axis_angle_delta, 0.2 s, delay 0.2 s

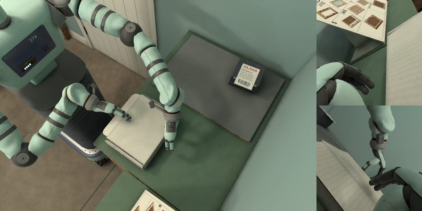R 455 31 60, 49 10 -87, 85 19 50, 81, tips 13 -11 103, 18 89 104, 3 90 105. L 680 63 51, 6 -8 -99, -57 81 -10, 43, tips 13 -11 105, 18 -67 105, 3 -67 105. Base. Camera 836 -151 925, -29 33 -90, 81 58 -5

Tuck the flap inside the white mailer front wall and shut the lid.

right position: 1.3 0.0 -0.3; rotation: 0.04 0.72 0.69 0.1; thumb: 0.0 0.1 0.0; index: 0.0 0.0 0.0; middle: 0.0 0.0 0.0
left position: 0.0 0.0 0.0; gripper: 4.4; thumb: 0.0 0.0 0.0; index: 0.0 0.0 0.0; middle: 0.0 0.0 0.0
base: 0.0 0.0 0.0
